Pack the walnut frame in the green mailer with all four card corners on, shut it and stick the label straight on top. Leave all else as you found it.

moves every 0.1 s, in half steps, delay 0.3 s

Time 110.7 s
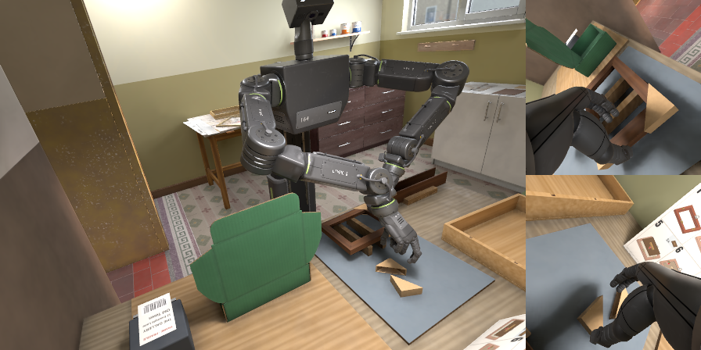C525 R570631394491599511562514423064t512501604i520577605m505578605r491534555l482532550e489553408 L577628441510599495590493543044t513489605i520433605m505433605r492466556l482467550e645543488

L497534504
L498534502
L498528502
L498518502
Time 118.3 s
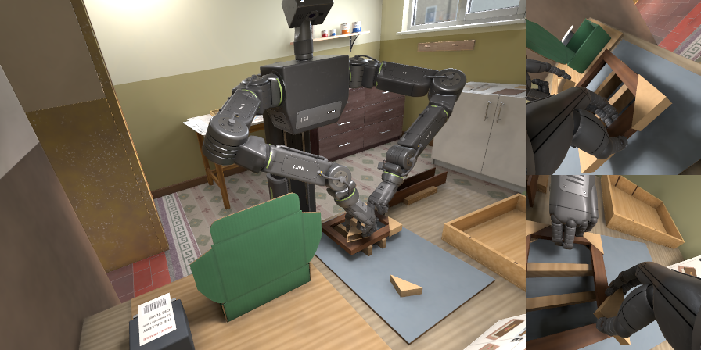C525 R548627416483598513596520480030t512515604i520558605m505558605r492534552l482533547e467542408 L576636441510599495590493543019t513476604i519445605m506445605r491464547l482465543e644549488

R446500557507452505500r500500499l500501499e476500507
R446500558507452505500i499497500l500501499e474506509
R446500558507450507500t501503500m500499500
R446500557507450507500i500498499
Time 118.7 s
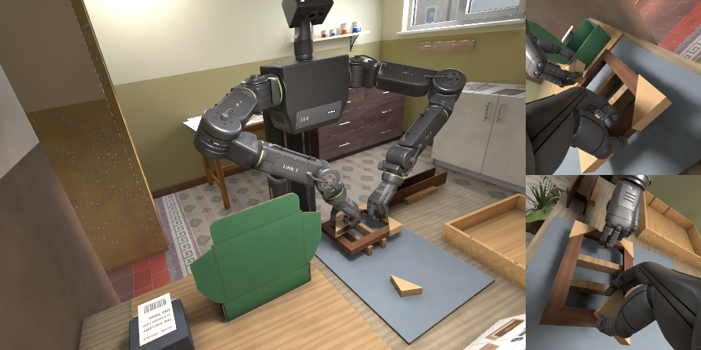C525 R540627424478597512597522504030t512516604i520558605m505558605r492534553l482533548e464540409 L576636441510599495590493543019t513476604i519445605m506445605r491464547l482465543e644549488

R446500557507450507500t501502499
R446504557505452507500m500500501r500500501l500499501e484516509 L500500502
R450516555505454507500i499499500e488526508
R453530550505458507500e495530505 Lt501475490i499512496
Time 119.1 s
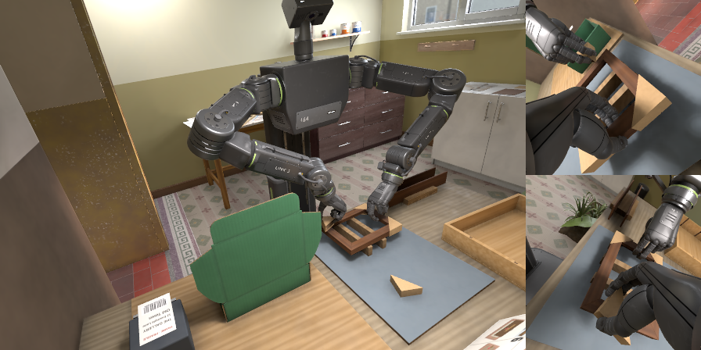C525 R531627432472596508592524531030t512516605i520558606m505558605r492534552l482534547e460541410 L576636441510599495590493543019t513476604i519445605m506445605r491464547l482465543e644549488

R464536540503468505500t501505500i499498500m500499500e508522500
R474532529501476504500e515516497
R484520519t500504500r500500499l501501499
Rt500503500i500499500m501500500
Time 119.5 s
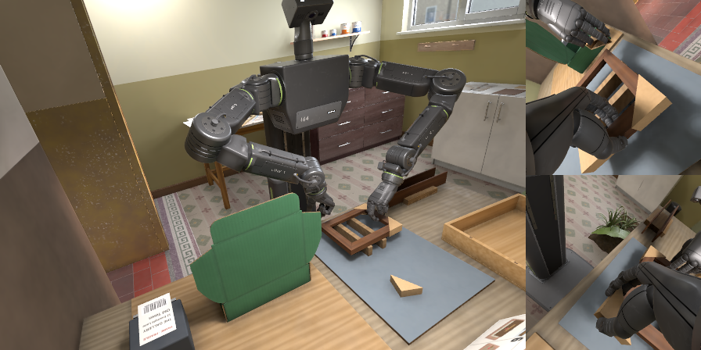C525 R522629441467594502579526555030t512515604i520558605m505558605r492534553l482533548e458543411 L576636441510599495590493543019t513476604i519445605m506445605r491464547l482465543e643549488

hold
Rt500502500r500500501l500500501
hold
hold
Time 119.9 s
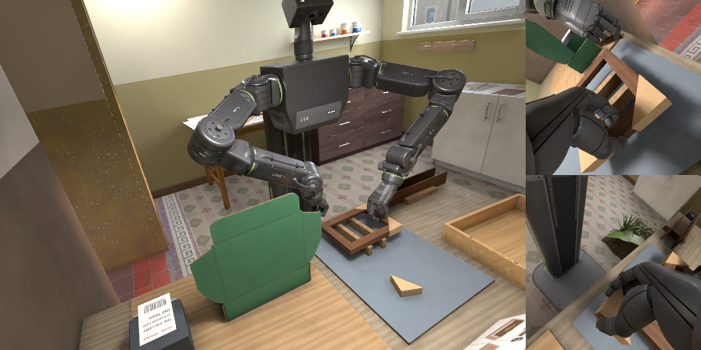C525 R519633444465594499573528563030t512516605i520558605m505558605r492534552l482534547e459546411 L576636441510599495590493543019t512476604i520445605m506445605r491464547l482465543e643549488

R504502499505502505500r500500501
R509504498509506508500t501502500l500499501
R513508495512510513500
R517508495512512513500
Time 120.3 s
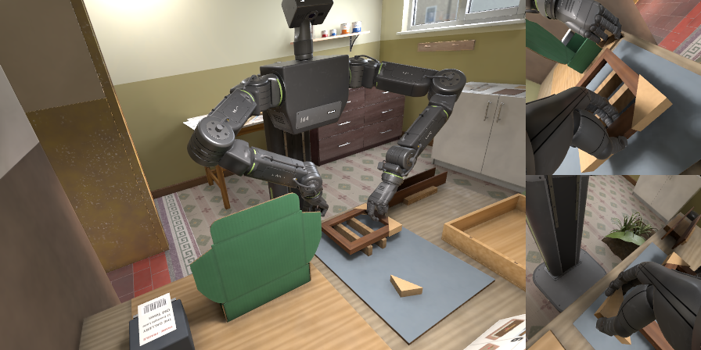C525 R519633445465594499573528563030t512515605i520558606m505558605r492534553l482534548e459546411 L576636441510599495590493543019t512476604i520445605m506445605r491464547l482465543e643549488

R522506494
R524504494t501501500r500499501
R517506495500502498500
R510508500497502493500
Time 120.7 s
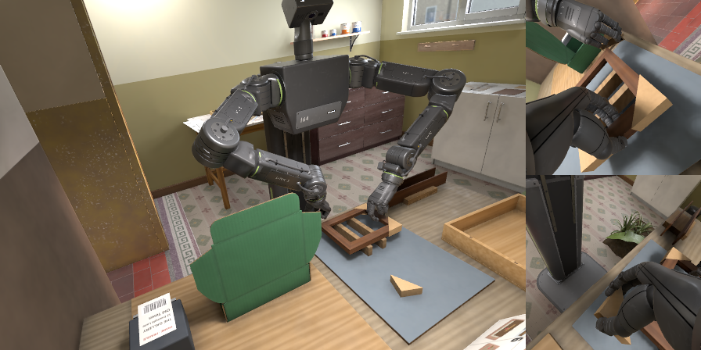C525 R521634444459591507574528561030t512515605i520558605m505558605r492534554l482533549e464547410 L576636441510599495590493543019t512476604i520445605m506445605r491464547l482465543e643549488

R504510501495502487500
R500508502492500480500
R498504502491500476500
R495502503491500474500
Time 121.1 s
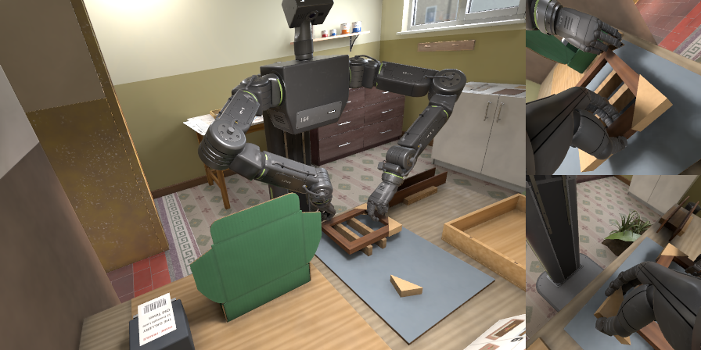C525 R523635443459591508575528560030t512515605i520558605m505558605r492533555l482533549e466548409 L576636441510599495590493543019t512476604i520445605m506445605r491464547l482465543e643549488

R497504504491500474500
R497504504493500476500 Lt503476491m499512495
R502502500t499502499
R506500499496500491500
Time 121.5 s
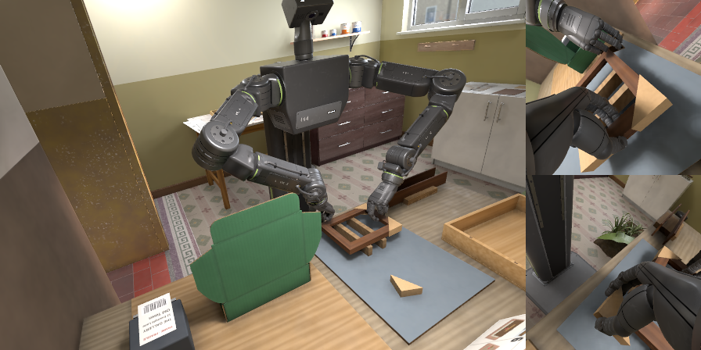C525 R524636443471595504578521559030t513515605i520558605m505558605r492533555l482533549e460548411 L576636441510599495590493543019t512476604i520445605m506445605r491464547l482465543e644549488

R513498498
R516498499
R516498501
R516498501
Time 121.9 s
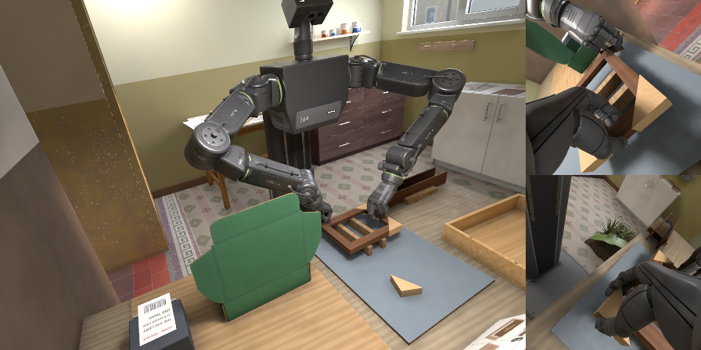C525 R524637443481598501580515558030t513515605i520557605m505557605r492533555l482533549e456549413 L576636442510599495590493543019t512476604i520445605m505445605r491464547l482465543e643549488

hold
hold
hold
hold
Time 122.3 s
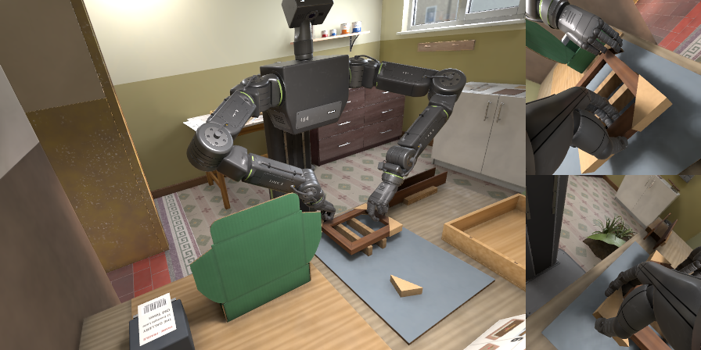C525 R526637442481598500580515558031t513514604i520557605m505557605r492533555l482533549e458549412 L577636441510599495590493543019t513477604i520445605m505445605r491464547l482465543e643549488

Rt499501500
Rt501500500m500500499
Rt500499500i500501500m500501500
Rt500498500i500502500m500502500
Rt499497500i500503500m500504501
Rt499497500i500504500m500505501
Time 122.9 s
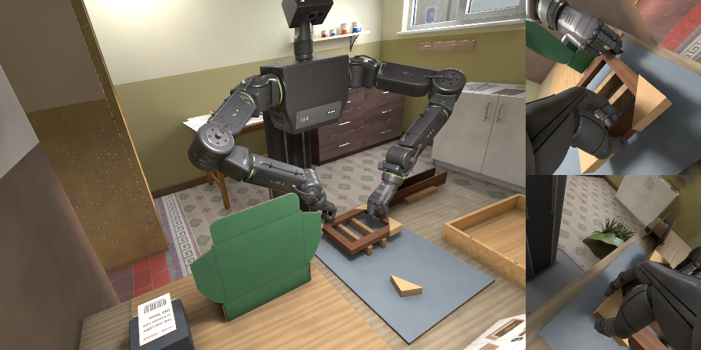C525 R527637442481598500580515558031t514514605i520557605m505557605r492533555l482533549e458550412 L577636441510599495590493543019t513477604i520445605m505445605r491464547l482465543e643549488

Rt499492500i500514500m500514500
Rt499488500i500521499m501522500l500500501
Rt500484500i500526498m501528499r500500501
Rt500488500i499516499m501527497
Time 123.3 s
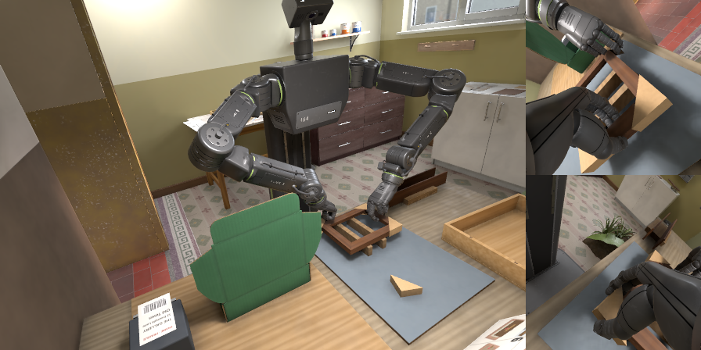C525 R527637442481598500580515558037t513511605i521561605m505560605r492533555l482533549e458549412 L576636441510599495590493543019t513477604i520445605m505445605r491464547l482465543e643549488

Rt500495499i499504500m500514498
Rt500501500i499497501m500498501
Rm500492502
Rm500493502
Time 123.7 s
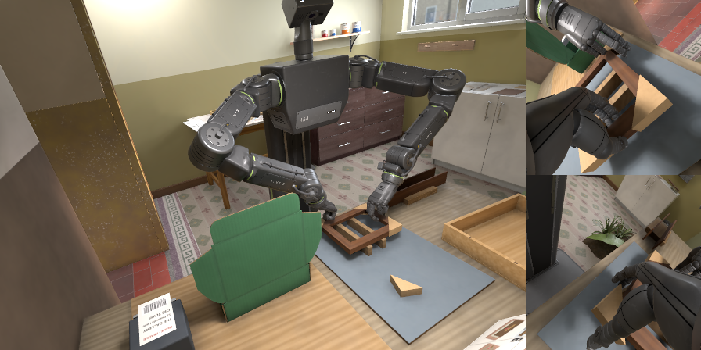C525 R527637442481598500580515558081t513494605i521587604m506590603r492533555l482532550e458549412 L576636441510599495590493543019t513477604i520445605m505445605r491464547l482465543e643549488

R503494505m500496501
R507488507
R507478507
R505464505500502500500
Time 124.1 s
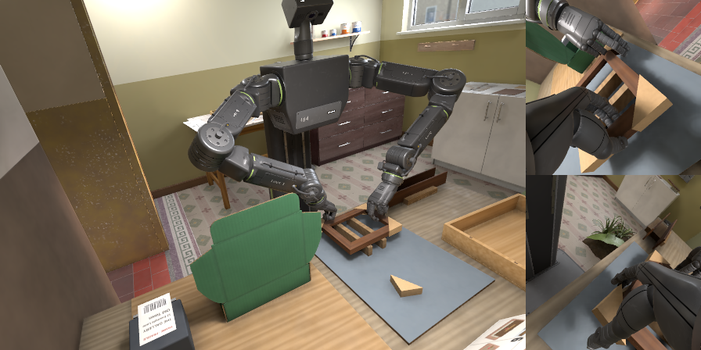C525 R527637442481598500580515558076t513496605i520583605m506584605r492533556l482532550e458550412 L576636441510599495590493543019t513477604i520445605m505445605r491464547l482465543e643549488

R504460503502508498500
R502468500504520499500
R502482498506532499500
R503492496506542499500e478498510
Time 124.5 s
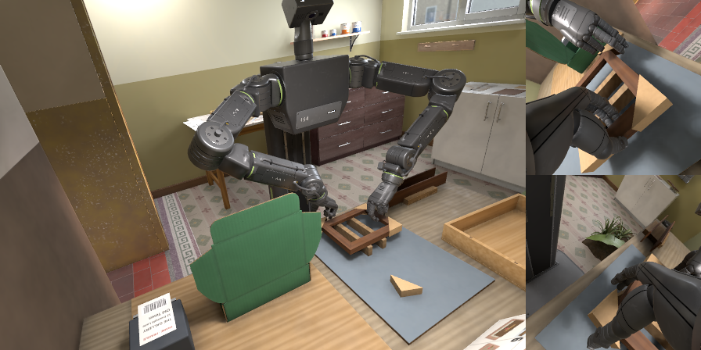C525 R528633443481598500580515558075t513496605i520583605m506583606r492533556l482532550e458549412 L576636441510599495590493543019t513477604i520445605m505445605r491464547l482465543e643549488

R503496496506546499500
R503498496507548497500
R503498496507548497500
R503498496507548495500
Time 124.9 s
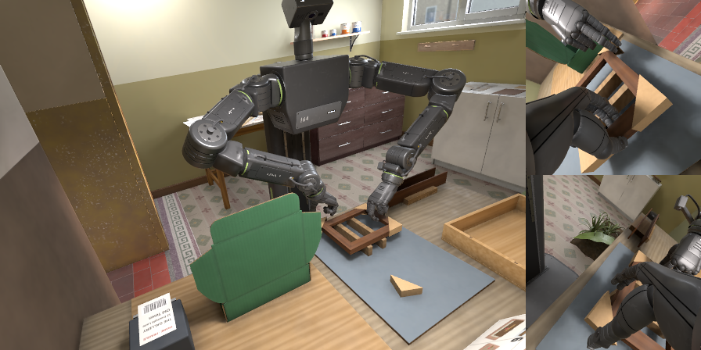C525 R529630442483598507589513543075t513496605i520583605m506583606r492533556l482532550e454547413 L576636441510599495590493543019t513477604i520445605m505445605r491464547l482465543e643549488

R503498496507548495500
R503498496505548495500
R501500496505550495500
R501500496505550495500
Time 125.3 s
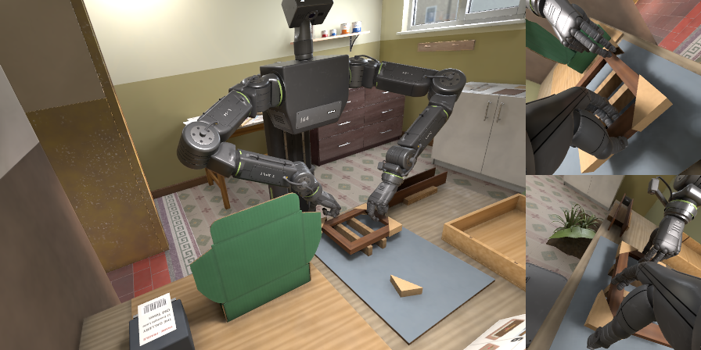C525 R529630441487598515598510518075t513496605i520583605m506583606r492533556l482532550e450549416 L576636441510599495590493543019t513477604i520445605m505445605r491464547l482465543e643549488

R503500496505550495500
R503498496505548495500
R503498496505548495500
R500498498505548495500
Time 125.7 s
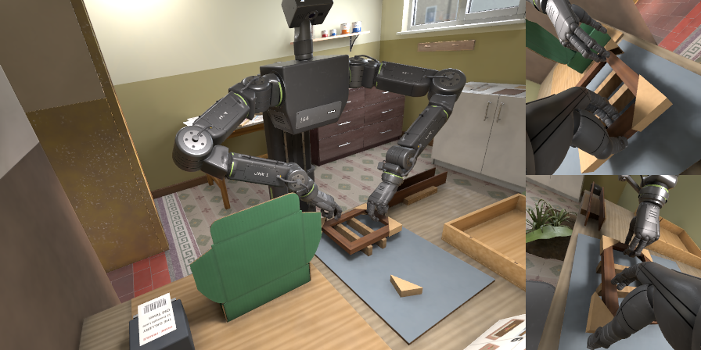C525 R530630441494598521599508491075t513496605i520583605m506583606r492533556l482532550e444552421 L576636441510599495590493543019t513477604i520445605m505445605r491464547l482465543e643549488

R500500498503548495500
R502500498503544495500
R502498498501538494500 Lt503475490i499511497
R502498500501530494500
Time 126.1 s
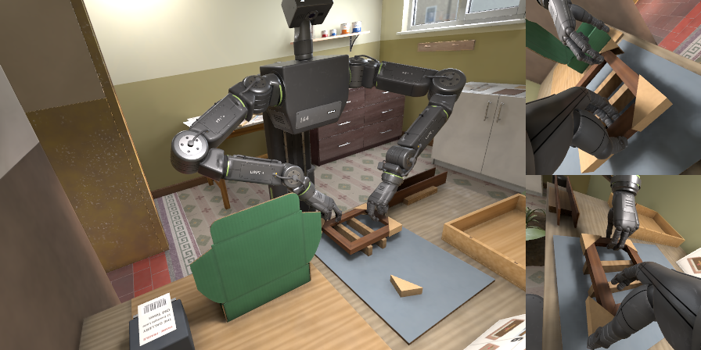C525 R531630440503597524594506465075t513496605i520583605m506583606r492533556l482532550e440555425 L576636441510599495590493543019t513477604i520445605m505445605r491464547l482465543e643549488

R500498500501520496500
hold
R500500502 Li499510497m499511496
Lt502476491
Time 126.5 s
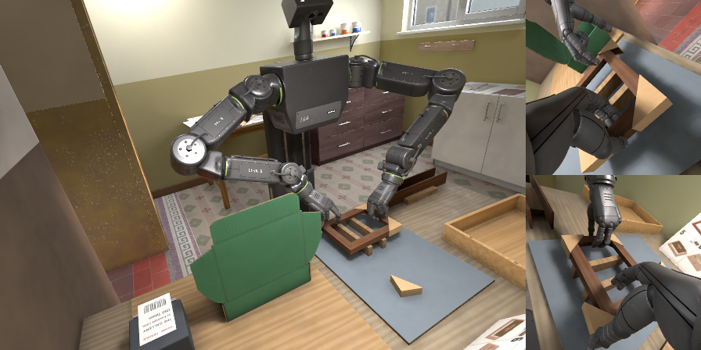C525 R531630439511597524584504446075t513496605i520583605m506583606r492533556l482532550e438559428 L576636441510599495590493543019t513476604i521445605m505445605r491464547l482465543e643549488

hold
Lt502477491m499510496
R500500502
R499508506500502500500
R498516508500506500500
R500526508
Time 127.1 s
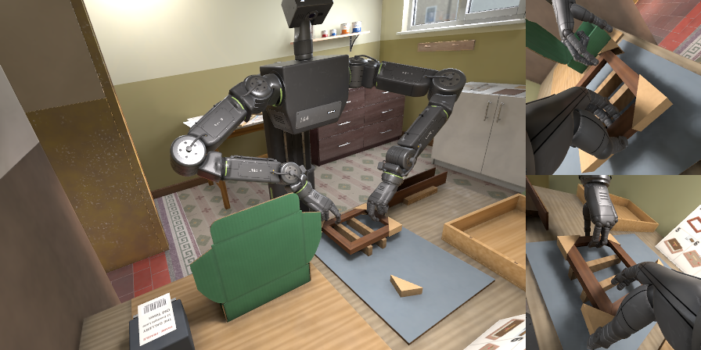C525 R531630439512596524583503444075t513496605i520583605m506583606r492533556l482532550e437559429 L576636441510599495590493543019t513476604i521445605m504445605r491464547l482465543e643549488

R501528506
R499530504
R500526502e511510496
R500518502
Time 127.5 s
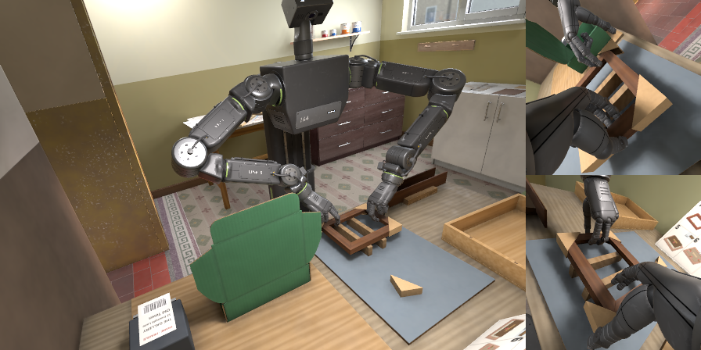C525 R531632440513596523582503442075t513496605i520583605m506583606r492533556l482532550e437561430 L576636441510599495590493543019t513476604i521445605m504445605r491464547l482465543e643549488

R500508502498500500500
R500502502
hold
hold
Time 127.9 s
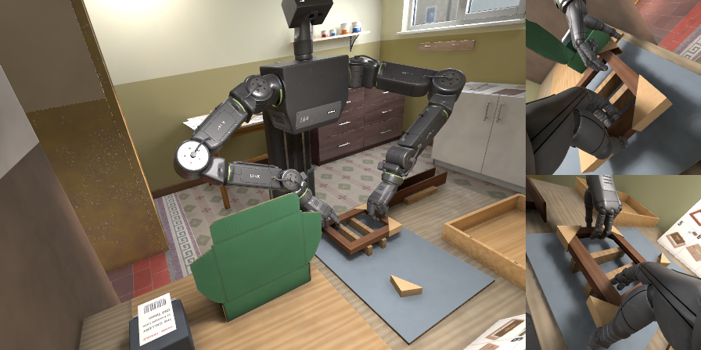C525 R531637440513596523581503442075t513496605i520583605m506583606r492533556l482532550e439563430 L576636441510599495590493543019t513476604i521445605m504445605r491464547l482465543e643549488

R502498500500498500500t500502500i500497500m500498500
Rt500507500i500492500m500492500
R504498499500500500500t500511500i500488500m500489500
R506500499500506500500t500510500i500489500m500489500
R506500499500508500500t500510500i500489500m500488500
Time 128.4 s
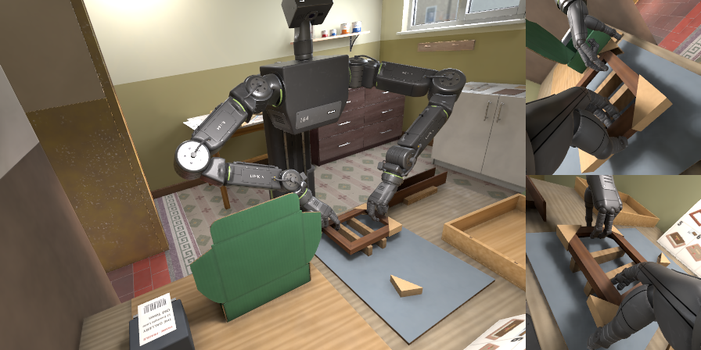C525 R531637440513597523581503442074t513496605i520583605m506583606r492533556l482532550e439563430 L576636441510599495590493543019t513476604i521445605m504445605r491464547l482465543e643549488

R506500501500510500500t499497500i500502500m500488500
R506498501500510500500t499498500i500501500
R506498501500510500500t499505500i500498500m500500499r500500499
R506500501t500517499i499491500m499498498r500500498l501501498
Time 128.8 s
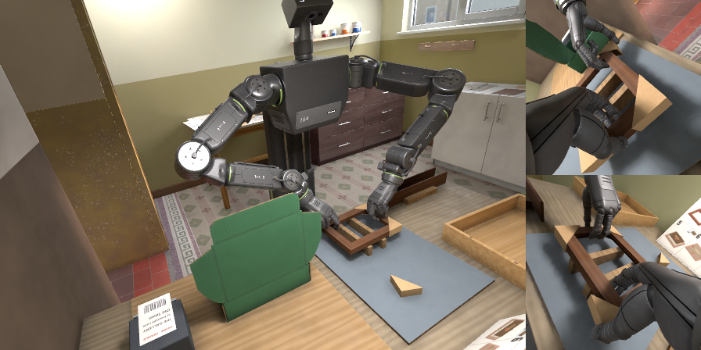C525 R532637439513596523580503441052t514506605i520571605m506569606r492533556l482532550e439564429 L576636441510599495590493543019t513476604i521445605m504445605r491464547l482465543e643549488

R504500499t501525497i499487499m499494497r500500497
R504500499t501522496i499489499m500492498
R504498499500498500500t500522494i499482497m500486496r500500498l500500498 Li497511496m501510496
R504498499500496500500t499519494i499481496m500485496r500500498l500500498
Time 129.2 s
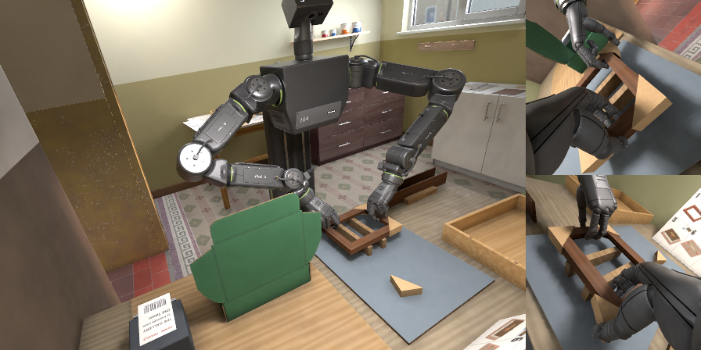C525 R533637439514596522577503436045t513509605i520569606m505564605r492533555l482533550e440565430 L576636441510599495590493543019t513476604i521445605m504445605r491464547l482465543e643549488

R502498498500494500500t500519494i499482496m500486496r500500498
Rt501518494i499484496m500489497r500500498l500500498
Rt500520494r500500498 Lt502475490i499513496m499512495
Ri500486497r500500498l500501498
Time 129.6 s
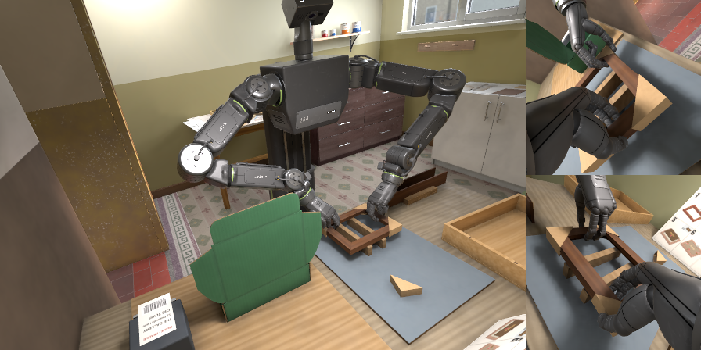C525 R534637439514596522577503437024t513522603i519561605m505555603r492533552l482533547e441565429 L576636441510599495590493543019t513476604i520445605m505445605r491464547l482465543e643549488

Rt499518494i500487497m499492497r500501498
Rt499516496i500490498m499494498l500501498
Rt498512497i499491498m500496499
Rt498510498i499492499r500501499l500501499
Rt497507499i500494499m500498500
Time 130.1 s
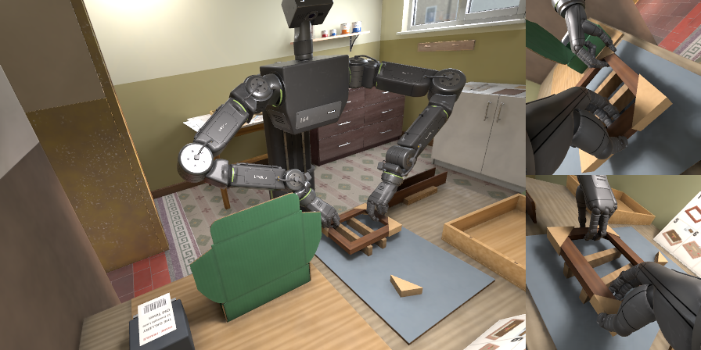C525 R534637438514596523578503438024t514520604i520560605m505554604r492534549l482534544e441565429 L576636441510599495590493543019t513476604i521445605m505445605r491464547l482465543e643549488

Rt497506499m500498499
Rt497505499i500495499m500498499r499501499 Lt502476491i498512496m500511496
Rt499503499i500497499m500499499
Rt500501500i499500500m500499500r500499500
Rt500499500i500501500m500501500r501499501
Rt500499500i500502500m500502500
Rt500498500i500502500m500503500
Rt500497500i500503500m500503500
Rt499492500i500507500m500511501r500500502l500499501
Rt499487500i500512500m500516501r499501504l501498503
Rt499486500i500513500m500517500r499499505l501498505
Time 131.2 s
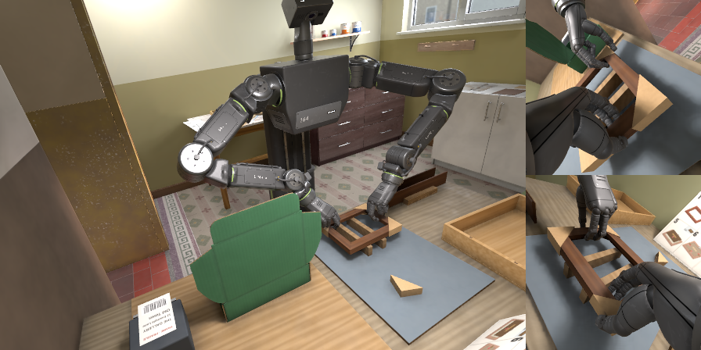C525 R534637438514596523578503438030t514518604i520563606m505557605r492535548l482535543e441565429 L576636441510599495590493543019t513476604i521445605m505445605r491464547l482465543e643549488

Ri500508500r499499502l500499504
Rr500500502
Rm500502500r500500502l500500501
R502490502l500499502
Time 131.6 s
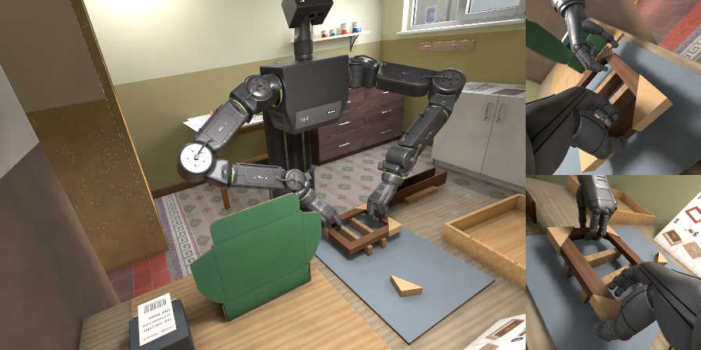C525 R534637438514596523578503438055t513506605i520575606m505572606r492535551l482533546e441565429 L576636441510599495590493543019t513476604i521445605m505445605r491464547l482465543e643549488

R501474504r500500502
R502456498498498502500l500500501
R508444489498496502500r500500501l501500501
R522448464497490505500 Lt502477491
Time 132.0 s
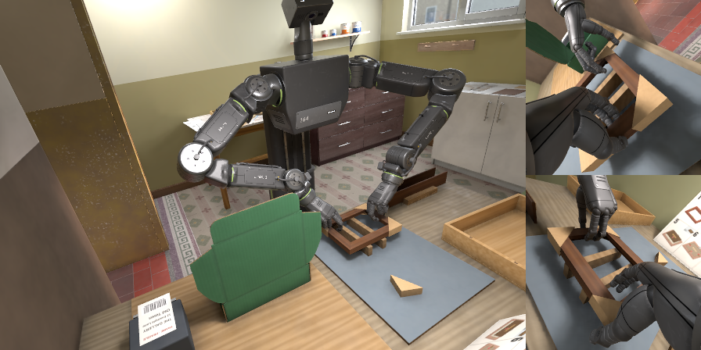C525 R534636438514596523578503438064t513501604i520578606m505577605r492534554l482533549e441565429 L576636441510599495590493543019t513476604i521445605m505445605r491464547l482465543e643549488

R543458429495482507500
R559472400494476511500e563466439
R570478383491472513500
R574484376489470512500
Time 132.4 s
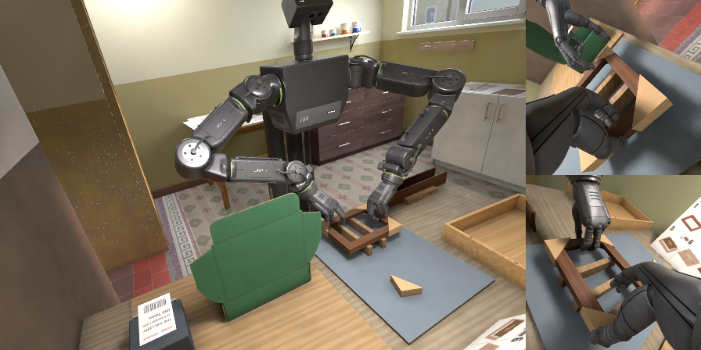C525 R536628435512597522580504440064t513501604i520578606m505577605r492534555l482532550e441561427 L576636442510599494590493543019t513476604i521445605m505445605r491464547l482465543e643549488

R576486374489468512500
R576490374488468510500
R576492376488470510500
R574496376486470509500
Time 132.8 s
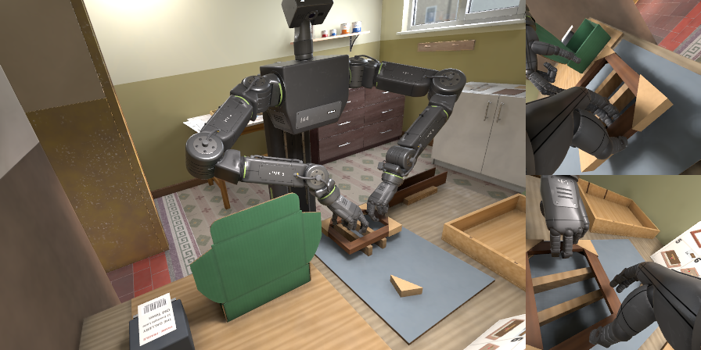C525 R546625416502598519588507454064t513501604i520578606m505577605r492534555l483532550e452556417 L576636441510599495590493543019t513476604i521445605m505445605r491464547l482465543e643549488

R574496376486470509500
R571504382486470509500
R564516393486472507500
R552530414489478506500
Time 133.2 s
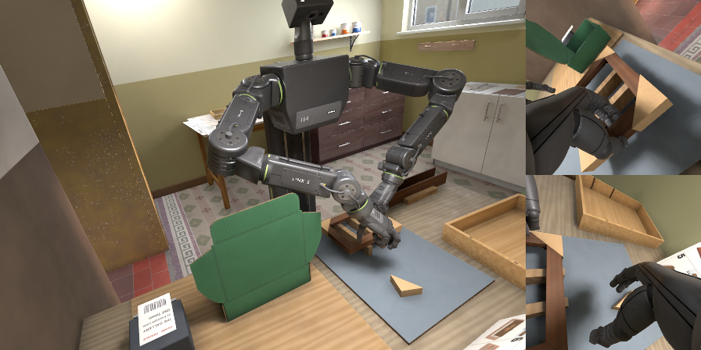C525 R559625393492599511595511471064t513501604i520578606m505577605r492534555l483532550e472552409 L576636441510599494590493543019t513476604i521445605m505445605r491464547l482465543e643549488

R536536440491484504500
R521532465493490503500e560522508
R507522485
hold
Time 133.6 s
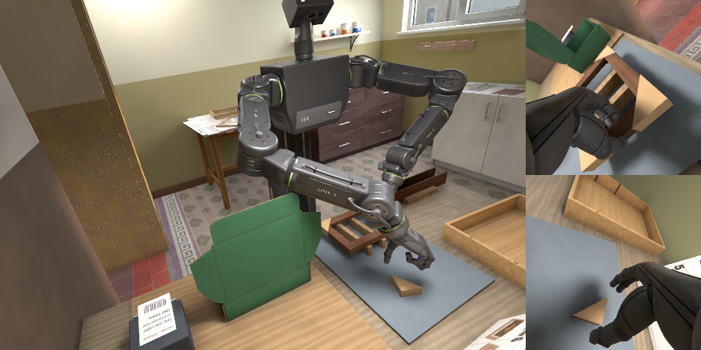C525 R568627378487599505598513483064t513501604i520578606m505577605r492534555l483532550e486554408 L577636441510599495590493543019t513476604i521445605m505445605r491464547l482465543e643549488

hold
hold
hold
hold
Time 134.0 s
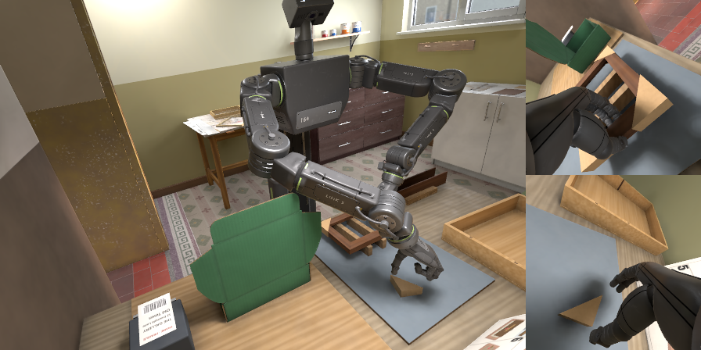C525 R570631374486599502598514486064t513501604i520578606m505577605r492534555l483532550e493556409 L576636441510599494590493543019t513476604i521445605m505445605r491464547l482465543e644549488

R500512502
R500526502
R499542504
R498550502
R495556505
R494556499
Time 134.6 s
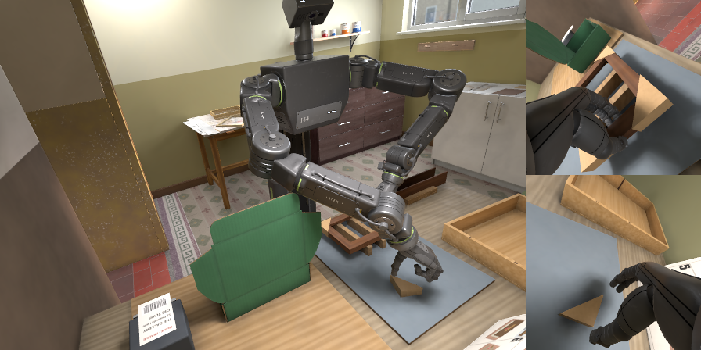C525 R570632374486599502598514486064t513501604i520578606m505577605r492534555l483532550e493558409 L576636441510599494590493543019t513476604i521445605m505445605r491464547l482465543e644549488

R495540495 Lt503477491i497512496
R498530502
hold
R499506506 Lt504475491m499512495
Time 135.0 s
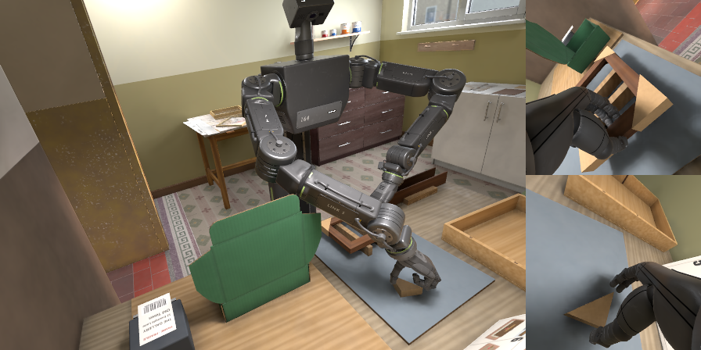C525 R570640374486599502598514486064t513501604i520578606m505577605r492534555l483532550e496563411 L577636442510599494590493543019t513476604i521445605m505445605r491464547l482465543e643549488

hold
hold
hold
hold
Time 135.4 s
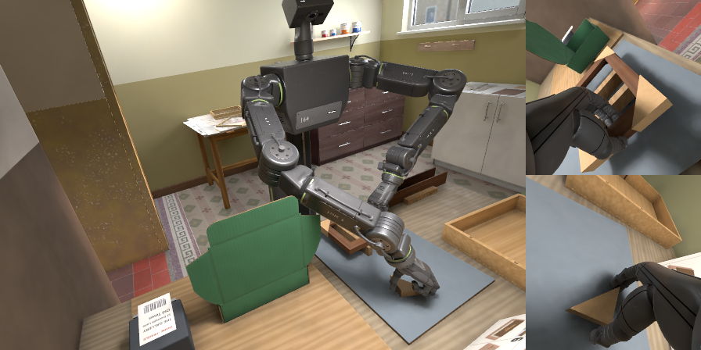C525 R570644374486599502598514486064t513501604i520578606m505577605r492534555l483532550e498565413 L576636442510599494590493543019t513476604i519445605m505445605r491464547l482465543e644549488

Rm500501500
Rt500506500i500496500m500494500
Rt500511500i500491500m500489500
Rt500512500i500490500m500488500 Lt503476491m500511495
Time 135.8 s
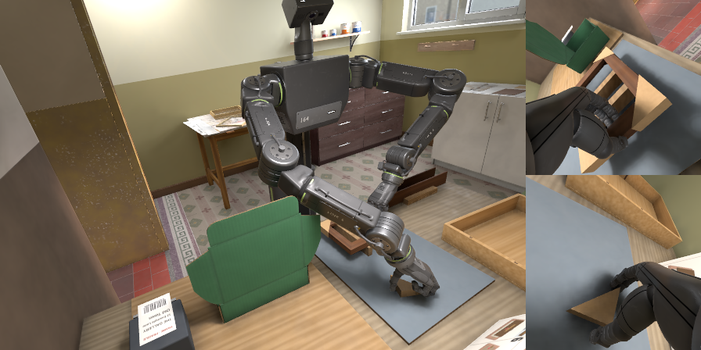C525 R570645374487599502598514486064t513501604i520578606m505577605r492534555l483532550e498565413 L576636442510599495590493543019t513476604i519445605m504445605r491464547l482465543e643549488

Rt500511500i500490500m500488500
Rt500509500i500490500m500495500
Rt500498500i500495500m500495500
Rt500502499i499498499m500500499l500500499
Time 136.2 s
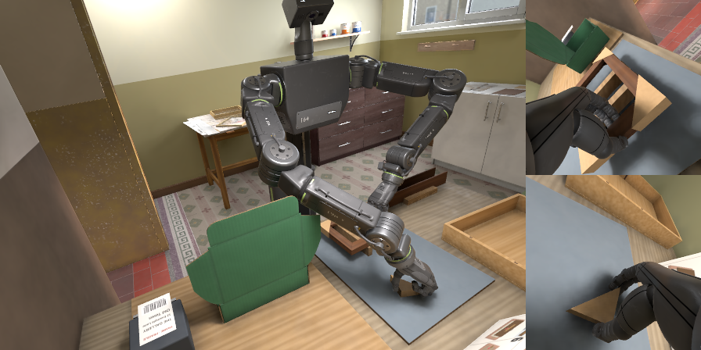C525 R570645374486599502598514486044t513511605i520569606m505566605r492534555l483532550e498565413 L577636441510599495590493543019t513476604i519445605m504445605r491464547l482465543e644549488

Rt500503499i499500499m500499499r500500498l500500498
Ri499500499
Rt500505500i500497500m500498500r500500497l500500498
Rt500504500m500497500l500501498
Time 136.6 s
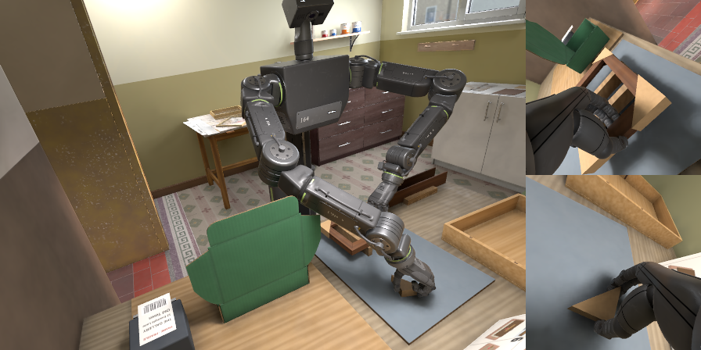C525 R570645374486599502598514486039t513511605i520565606m505562605r492534555l482532550e498565413 L577636441510599495590493543019t513476604i519445605m504445605r491464547l482465543e644549488

Rr500500498 Lt502476491
Rt500504500r500501498
Ri499497500m500497500
hold
